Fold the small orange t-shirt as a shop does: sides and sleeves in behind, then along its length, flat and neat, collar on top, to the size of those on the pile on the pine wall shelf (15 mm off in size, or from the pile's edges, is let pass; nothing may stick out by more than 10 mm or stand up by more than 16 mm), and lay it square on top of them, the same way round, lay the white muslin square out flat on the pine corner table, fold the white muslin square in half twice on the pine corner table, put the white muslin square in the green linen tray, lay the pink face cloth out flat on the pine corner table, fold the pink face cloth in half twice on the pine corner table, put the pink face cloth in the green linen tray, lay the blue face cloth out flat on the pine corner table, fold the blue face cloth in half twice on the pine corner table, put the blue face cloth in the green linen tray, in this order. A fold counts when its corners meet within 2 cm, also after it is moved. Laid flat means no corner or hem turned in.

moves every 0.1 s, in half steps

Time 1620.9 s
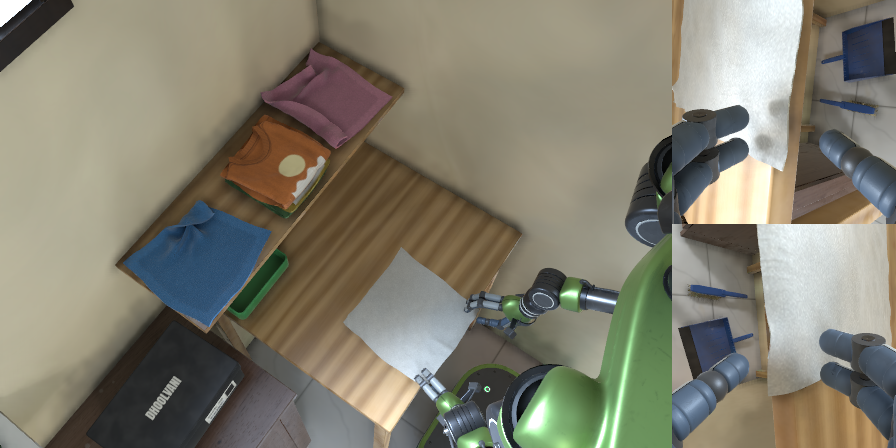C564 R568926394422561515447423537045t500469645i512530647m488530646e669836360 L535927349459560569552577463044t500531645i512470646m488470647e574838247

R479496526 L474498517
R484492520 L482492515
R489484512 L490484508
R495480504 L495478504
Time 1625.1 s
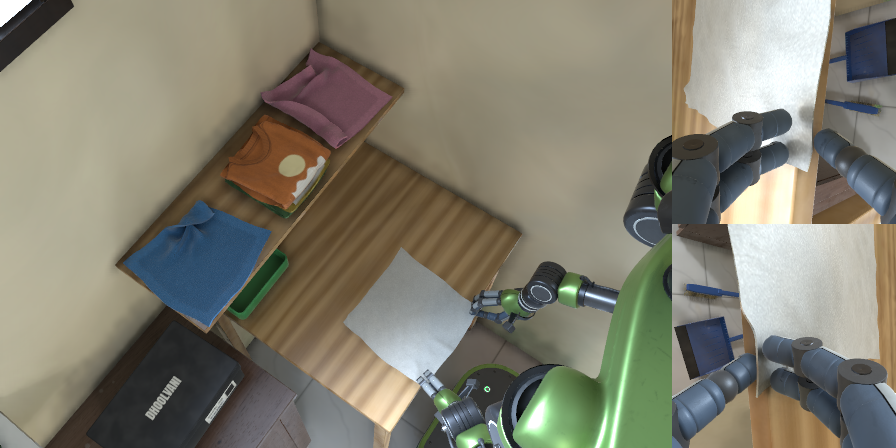C564 R567922396422561515447423537004t500476644i512497645m488498645e668835357 L534923350459560569552577463014t500527646i512496647m488496646e575838246

Rt500501502 Lt500495500i500501500m500500501
Lt500495500i500504500m500504501
Rt500505500 Lt500494500m500504500
Rt500505500 Lt500494500
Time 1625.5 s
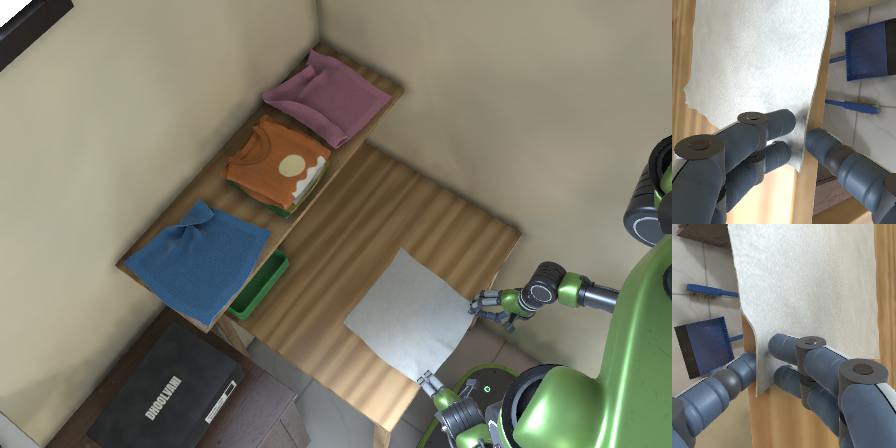C564 R567922396422561515447423537004t500479645i512499647m488500647e668835357 L534923350459560569552577463005t500521646i512499647m488499647e575838246

Rt500505500 Lt500495500
Rt500505500 Lt500494500
Rt500505500 Lt500494500
Rt500505500 Lt500494500
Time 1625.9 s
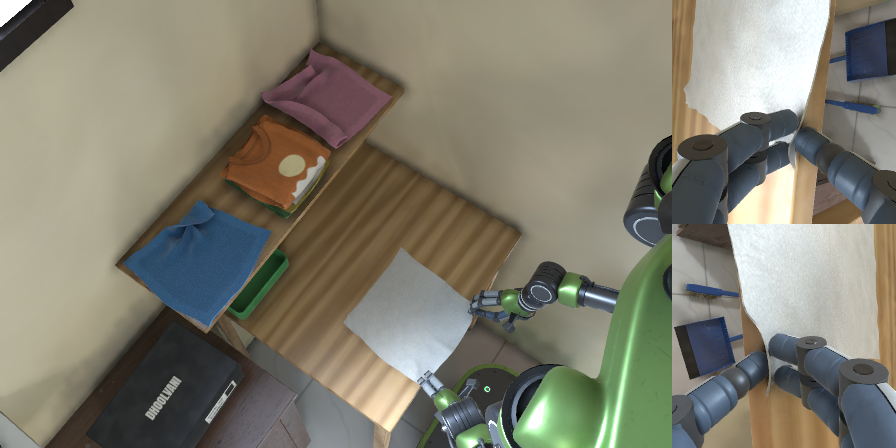C564 R567922396422561515447423537000t500484646i512500647m488500647e668835357 L534923350459560569552577463000t500514646i512500647m488499647e575838246

Rt500505500 Lt500494500
Rt500506500 Lt500494500
Rt500507500 Lt500493497i500505498m500505498
Rt500507499 Lt500493497
Rt500507497i500496498m500495498
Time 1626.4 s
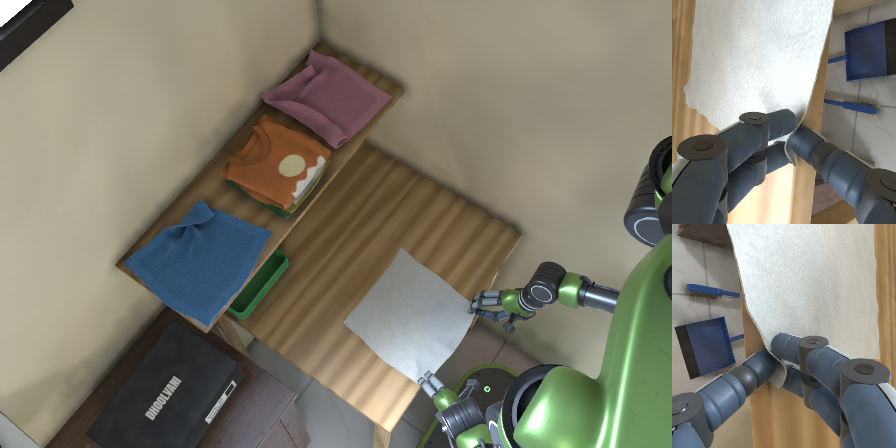C564 R567922396422561515447423537000t500487647i512501647m488502647e668835357 L534923350459560569552577463000t500512646i512499647m488499647e575838246

Rt500509496i500495497m500494497 Lt500493497
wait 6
R495496504498500501500 L497496503499500498500
R493490504 L493490504
R490486508497500499500 L492486507497500499500
R488484508 L488484508497500499500
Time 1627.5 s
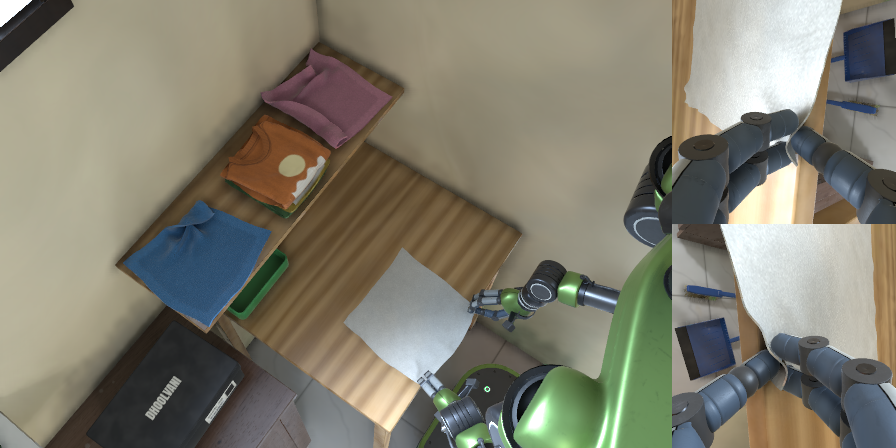C564 R567922396422561515447424537000t500489646i512501647m488501647e667836356 L534922350460561568553576463000t500513646i512500647m488500646e576838247

R490486508499500496500i500494498 L487484511499500498500
R488486508499500496500t500509496i500494497m500494497 L484482514499500498500
R487484511499500496500t500510496i500493497m500493497 L485486511497500497500t500491497m500504498
R487484513497500497500t500511495i500492496 L486482513497500497500t500490496i500505497m500505497
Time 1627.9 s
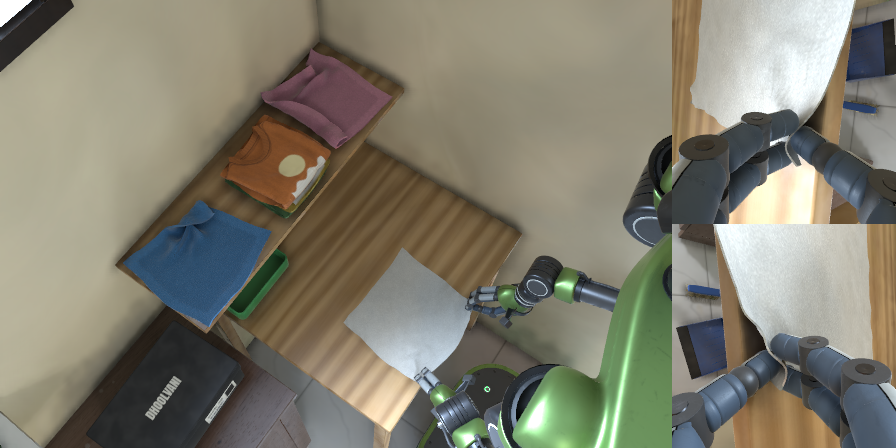C564 R565919397423563514446425538000t500489646i512500647m488501647e666836357 L532920352461562568554575462000t500513646i512500647m488500646e578838249

R486482513497500497500t500511495m500492496 L484482514497500497500i500506497m500506497
R484482514497500497500t500512495i500491496m500491496 L484482516499500496500t500489496m500507497
R482480517496500495500t500513494 L482482517498500494500t500488495i500508496
R481480519496500495500i500490495m500490495 L480480517496500495500m500508496
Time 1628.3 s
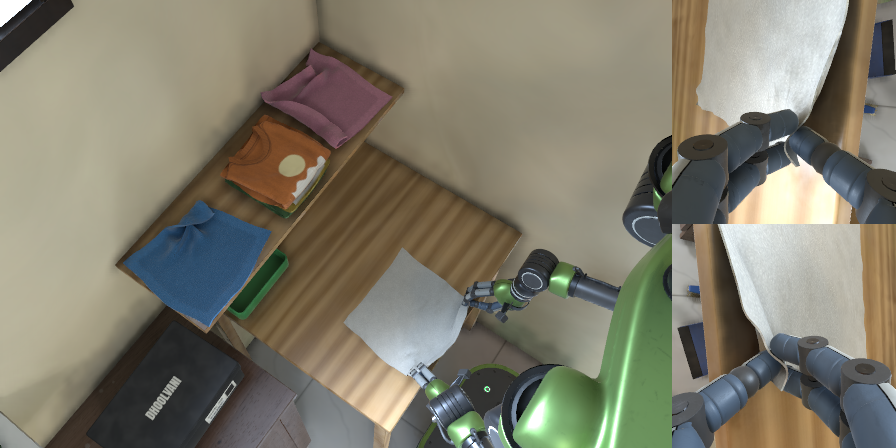C564 R563916399425564513444427539000t500489646i512500647m488500647e663838357 L529917354462564567555573461000t500512646i512500647m488500646e579840252

R477478520496500495500t500514494 L477476520496500495500t500487495i500509496m500509496
R475476521496500495500t500515493i500489494m500489494 L475476521496500495500t500486494i500509495
R475474521496500493500 L474474524496500493500t500485493i500510495m500510495
R474472524496500493500t500515493i500488494 L474472524496500493500
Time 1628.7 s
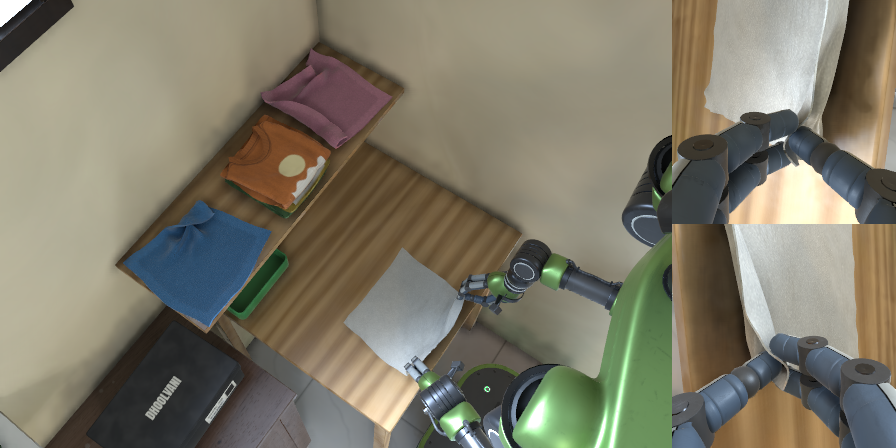C564 R559913403427567512442429541000t500490645i512500646m488500646e659840358 L526913357464567565558571459000t500512646i512500646m488500646e580842257

R472470524496500493500m500489494 L473470526496500493500t500484492i500511494m500511494
R471470527496500493500 L471470527496500493500
R471470527496500493500 L469468527494500494500
R469468527495500491500 L467468528494500494500
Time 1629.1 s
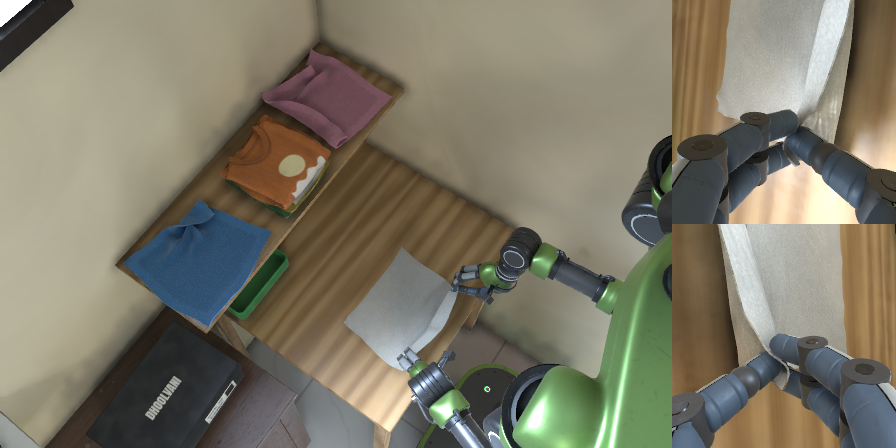C564 R555908407429570510440433543000t500490645i512500646m488500646e654843361 L521909361467570564560568458000t500511645i512500646m488500646e578845263

R469466527493500492500 L467466528493500492500
R467464528493500492500 L466466531495500491500
R468464530493500492500 L466466531495500491500
R466468531495500491500 L466468531495500491500
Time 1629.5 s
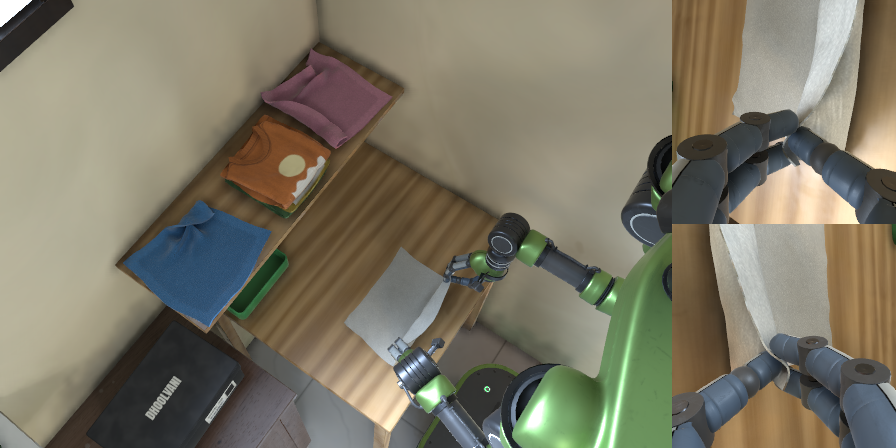C564 R550903411432573508437437545000t500490645i512500646m488500646e647847365 L516904366470573561563563455000t500511645i512500646m488500646e574848271

R466474531495500491500 L466474531493500492500
R468482530495500491500 L466482531493500492500
R468496530493500492500t500515493 L466494531493500492500
R469508527493500492500 L468506530495500491500
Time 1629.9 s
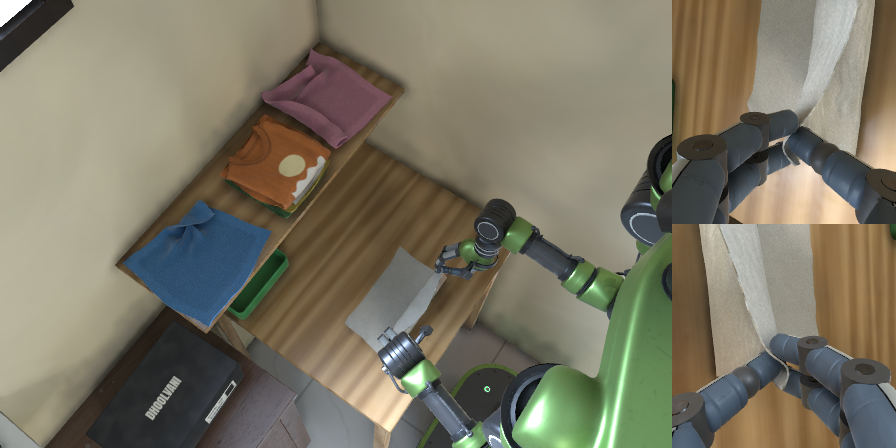C564 R545900416436577505434441547000t500490645i512500646m488500646e638850370 L511901370473577559566559453000t500511645i512500646m488500646e568850279

R469520527493500492500 L469520527495500491500
R471526527496500493500 L469528527496500493500
R473530526496500493500 L471532527496500493500
R475532525496500493500 L473532526494500494500
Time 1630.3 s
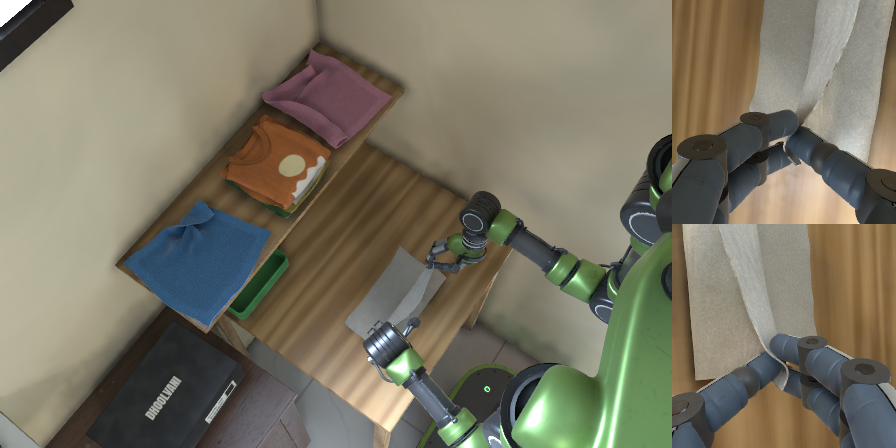C564 R540904420439579503431446549000t500490645i512500646m488500646e631851376 L506905375477579556568555452000t500511645i512500646m488500646e563851286

R474532524496500493500 L475530525494500494500
R476530523496500493500 L474528524496500493500
R478528522496500493500 L475528521496500493500
R479526520496500493500 L477526520496500493500
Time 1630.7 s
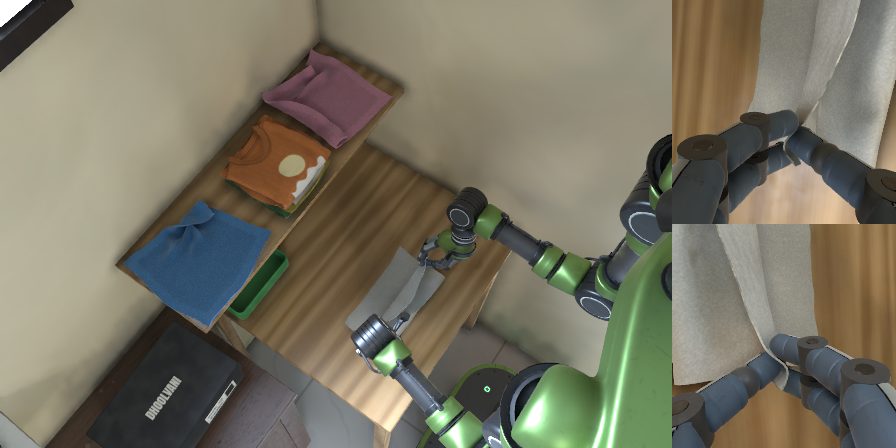C564 R536909424442582501429450550000t500490645i512500646m488500646e624852380 L502910379480582554570550450000t500511645i512500646m488500646e557852293

R479524520 L479526520496500495500
R480522517498500494500 L480524517496500495500
R482520517 L482522517
R486520513499500498500 L484520514
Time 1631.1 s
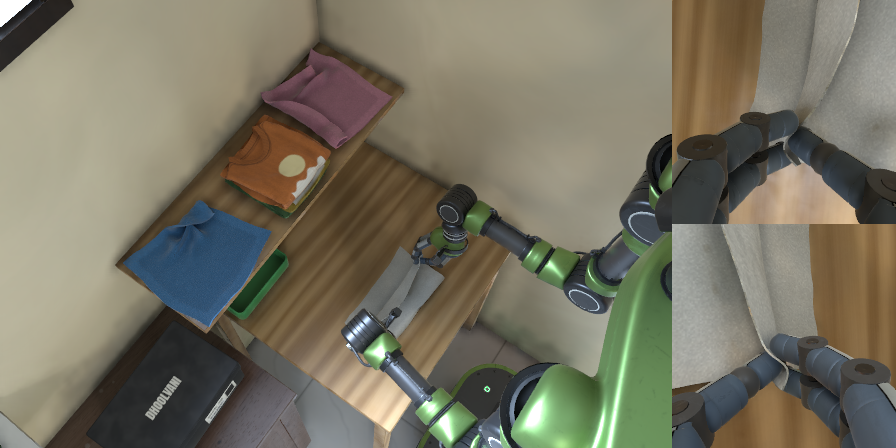C564 R533913427445583499428453551000t500490645i512500646m488500646e619852384 L498914382482583552572547449000t500511645i512500646m488500646e553852298

R487520513 L486518513
R487518513 L487516513
R487514511 L489514512
R489514510 L489514510
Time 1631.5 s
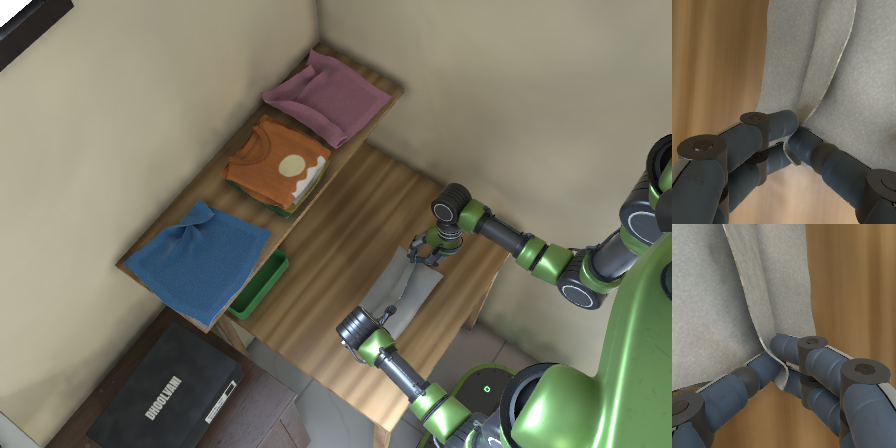C564 R530916429445584499428453551000t500490645i512500646m488500646e616852386 L496917384483583552572547449000t500511645i512500646m488500646e550851300

R491512510 L491514510
R492512509 L490512508
R492510509 L490510508
R492510507 L492510507
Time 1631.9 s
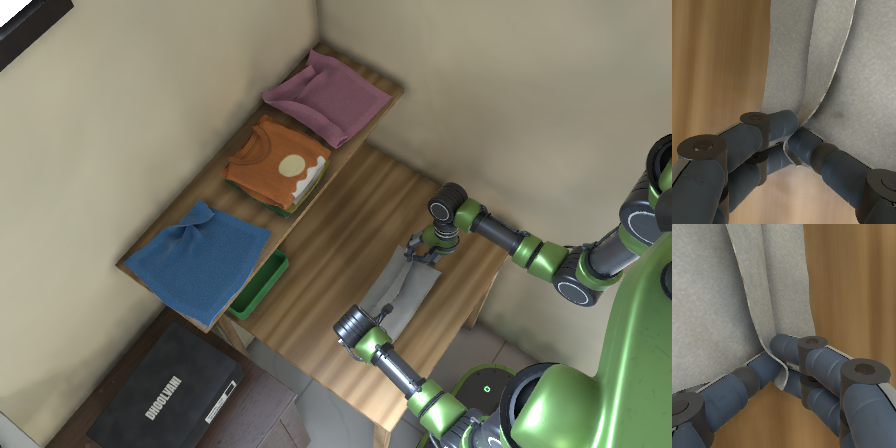C564 R529918431445584499428453551000t500490645i512500646m488500646e614851388 L494919386483583552572547449000t500511645i512500646m488500646e549851302

R495508504
hold
L500500500
hold
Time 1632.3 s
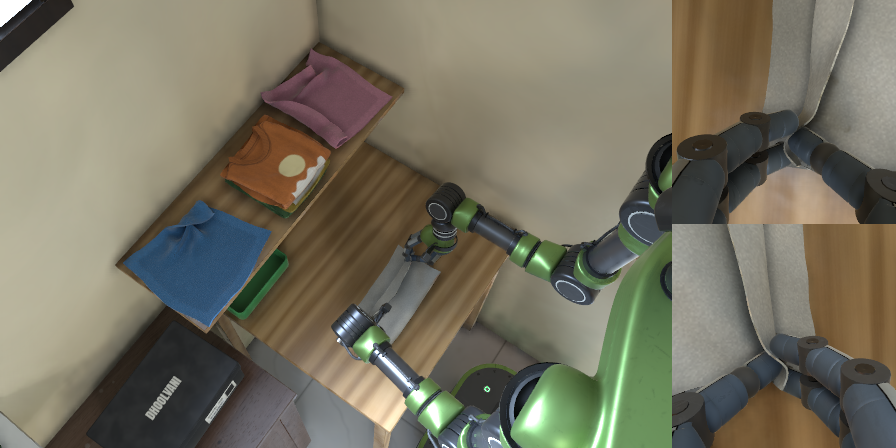C564 R528919431445584499428453551000t500490645i512500646m488500646e614851389 L493920387483583552572547449000t500511645i512500646m488500646e548851303

hold
hold
hold
R501498497
L501498497
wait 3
R498500501 L500500500
R495502504 L498502501
R492504507 L496504501
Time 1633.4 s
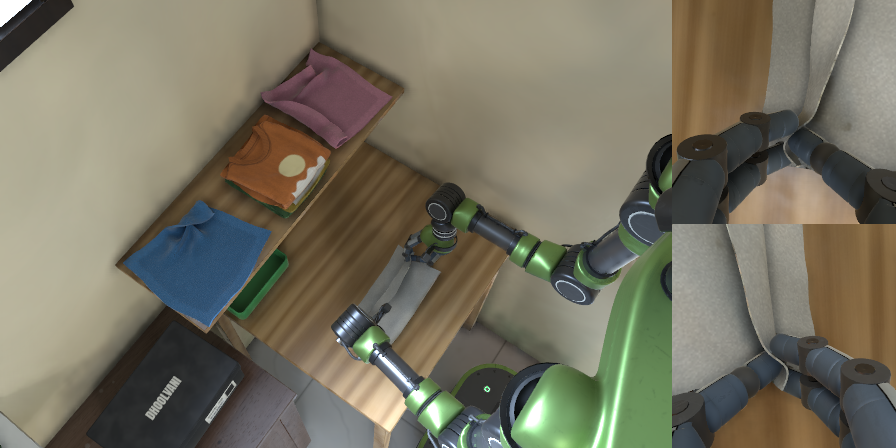C564 R528919432445584499428453551000t500490645i512500646m488500646e613851389 L493920387483583552572547449000t500511645i512500646m488500646e548851303

R490504508 L496504501
R490506508 L496504501
R492506507 L496504501
R492506507 L496504501
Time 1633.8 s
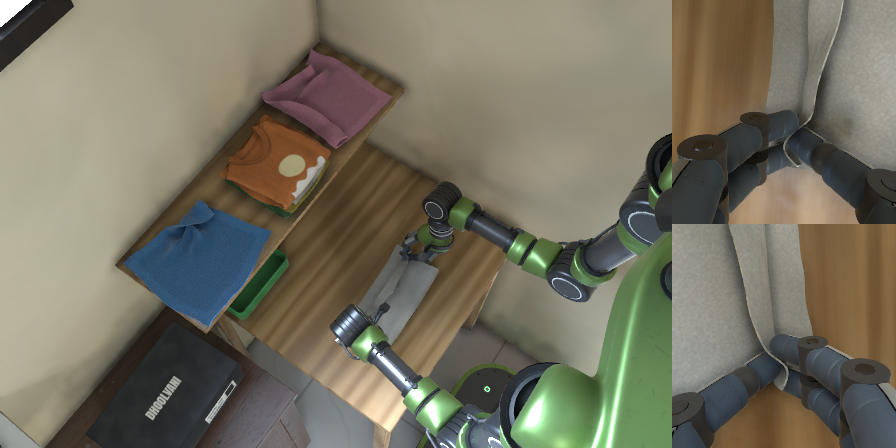C564 R526921433445584499428453551000t500490645i512500646m488500646e611851390 L492921387483583552572547449000t500511645i512500646m488500646e547850304

R492504507 L496504501
R493504504
hold
hold
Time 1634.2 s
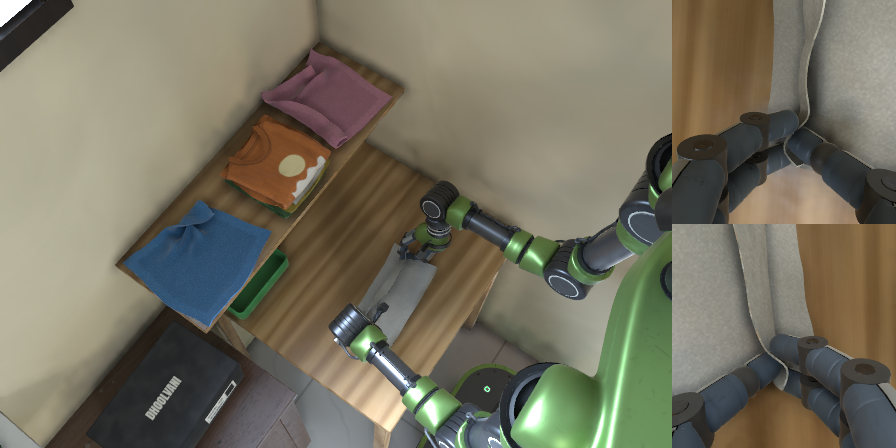C564 R525921434445584499428453551000t500490645i512500646m488500646e610851391 L492921387483584552572547449000t500511645i512500646m488500646e546850305

hold
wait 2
R498496501t500512494i500492495m500492495 L498498501t500487494i500508496m500508496
R497496503t500500498i500506499m500506499 L496496501t500499498i500494499m500493499
R493494504t500486500i500520500m500520500 L495494504t500513500i500480500m500480500
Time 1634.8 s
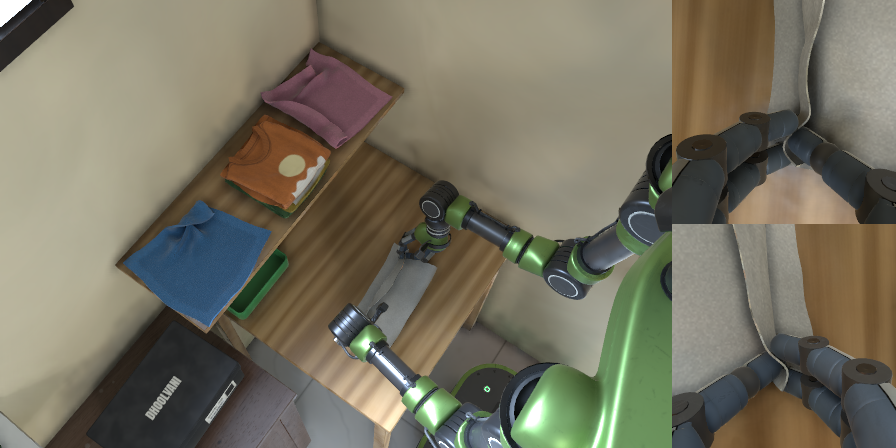C564 R524921434445584499428453551000t500490645i512501646m488501646e610850392 L492921387483583552572547449000t500511645i512499646m488500646e546850305

R493494504t500481501i500525501m500525501 L495494504t500518500i500478500m500475500
R493494504t500481502i500525501m500525501 L493494504t500518501i500475501m500475501
R493494504t500490500i500515500m500515500 L493494504i500485501m500485501
R493494504t500493501i500507500m500507500 L495494504
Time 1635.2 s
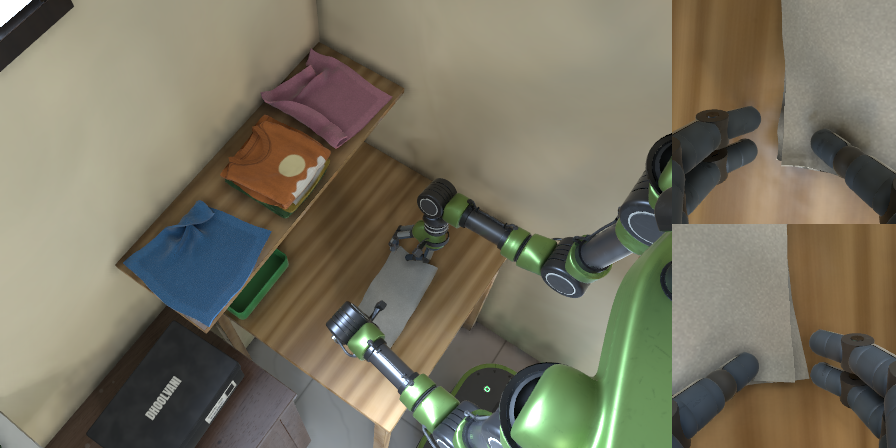C564 R523920435445583499428453551035t500474645i512526647m488526647e608850393 L490920388483583552572547449035t500527645i512475647m488474646e545850306

R493494504t500494500i500502500 L495496504t500504501m500498500
R493494504t500494501 L495494504t500504501i500499500
R493494504 L495494504
R493494504 L493494504
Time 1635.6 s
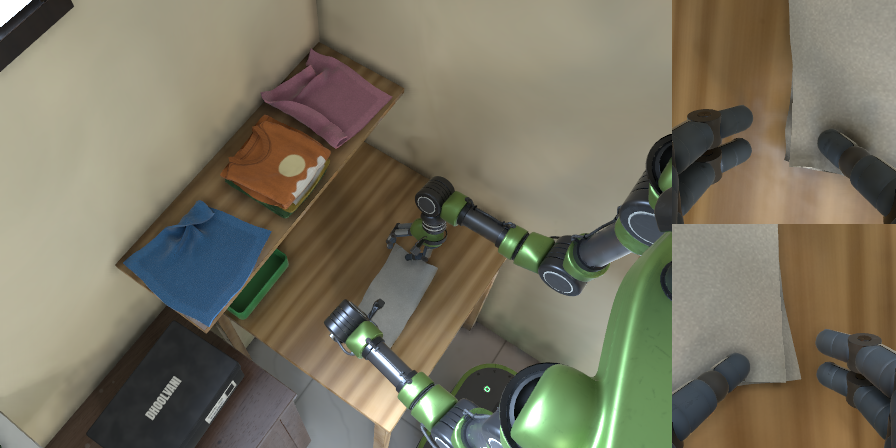C564 R522919436445584499428453551042t500469645i512528647m488528647e607850394 L489920389483583552572547449041t500531646i512472647m488472647e544850307

R492494503 L493494504
R494496502 Lt500498500
Rt500501500 L499496503
Rt500502500
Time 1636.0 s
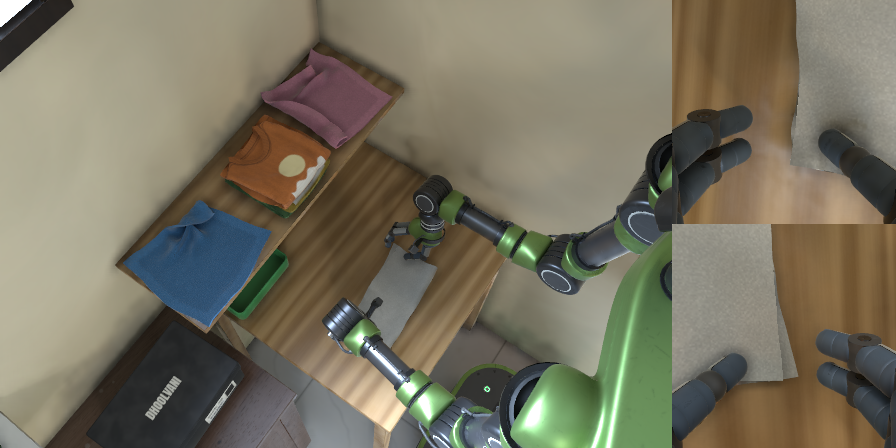C564 R521919437445584499428453551043t500468646i512528647m488528647e606850394 L488919390483584552572547449041t500530646i512472647m488472646e544850307

Rt500503500
hold
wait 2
R502488499500504500500 L501488497
R502478499499510498500 L503478497
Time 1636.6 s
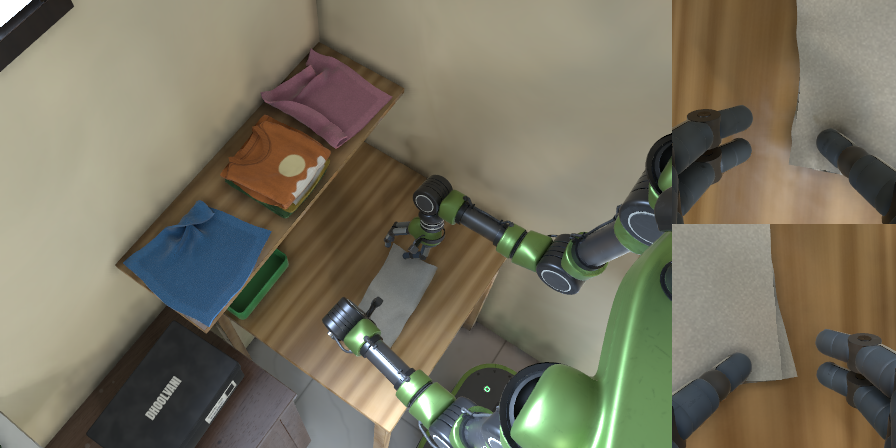C564 R521919437445584499428453551041t500470646i512528647m488528647e606850394 L488919390483583552572547449040t500530646i512472647m488472646e544850307

R504474499498520494500 L505474496
R506478498497528492500 L508478497498498501500
R508486497495534491500 L508486497
R508494499495538491500 L508492497497500499500
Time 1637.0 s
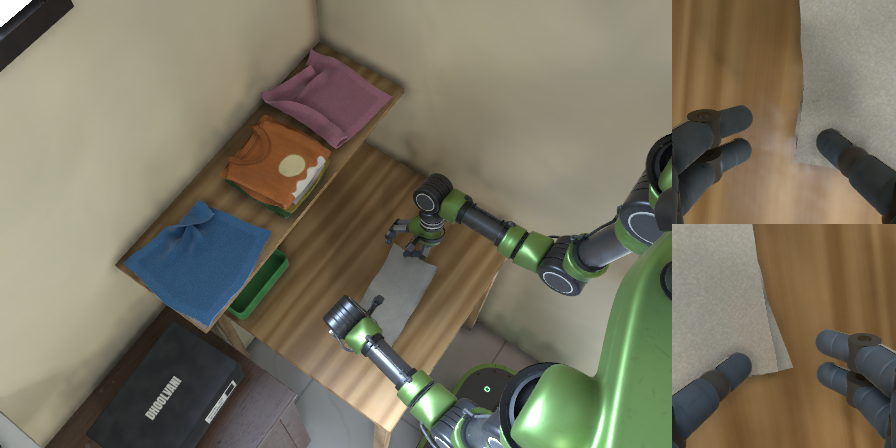C564 R521915437448585505434456561041t500470646i512528647m488528647e607850393 L489915390482584552572547449040t500530646i512472647m488472646e545850307

R508498499494540489500 L507496496497500499500
R508500499496540489500 L507498496497500499500
R508500499496540489500 L509500495497498499500
R509500497497540491500 L509500497497498499500
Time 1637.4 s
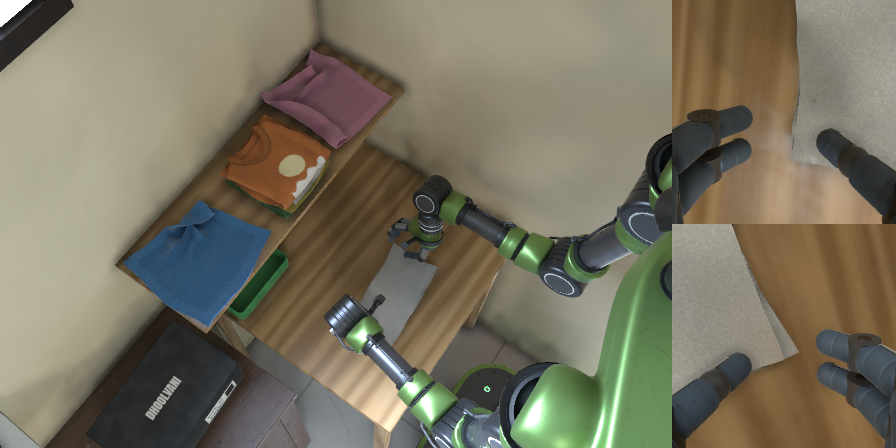C564 R522915437455588513446461575041t500470646i512528647m488528647e608850393 L490915389483585550573546449040t500530646i512472647m488472646e545850307

R509500497497540491500 L509500497497500499500
R509500497497540491500 L509498497497500499500
R510500499496542489500 L507498496
R509500497496542489500 L507500496497498499500
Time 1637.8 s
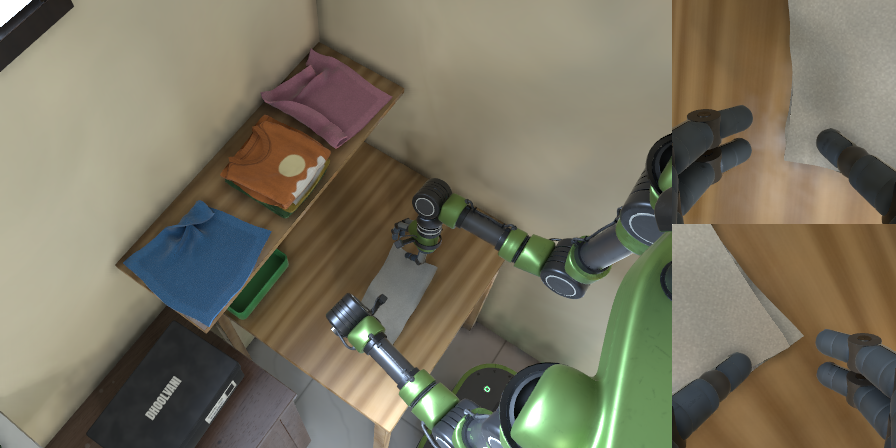C564 R524916437464591521462465586041t500470646i512528647m488528647e608850392 L491915389483585549573544448040t500530646i512472647m488472646e545850306

R509500497496540489500 L507500496
R509500497497540491500 L508500497496500499500
R509498497495540491500 L509498497
R511498494495540491500 L509498497497500499500
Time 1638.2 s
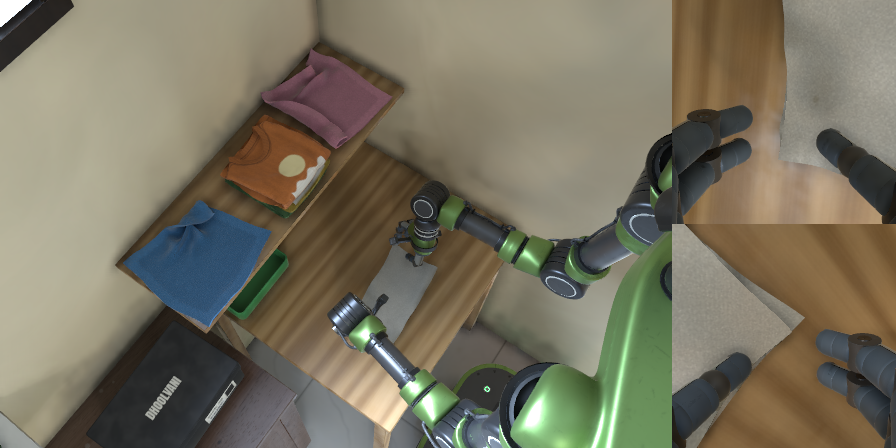C564 R525916437475593525480469593041t500470646i512528647m488528647e608850392 L492915389483586547574543448040t500530646i512472647m488472646e545850307

R511498494495540491500 L509498495497498499500
R511500494496540489500 L507500496
R511500494496540489500 L507500496
R509500495496540489500 L508500497497500499500
